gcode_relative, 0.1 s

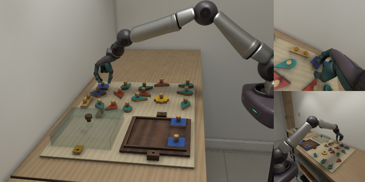R 751 -228 102, 0 0 -100, 88 -48 0, 32, tips 15 23 124, 24 70 125, 7 70 125, -10 40 66, -21 39 60. Base. Camera 684 1126 626, -6 -92 -40, -100 8 -4

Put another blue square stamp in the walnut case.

G91 G1 X8.7 Y-10.3 Z-7.4 A0.0 B0.0 C0.0 S32.1
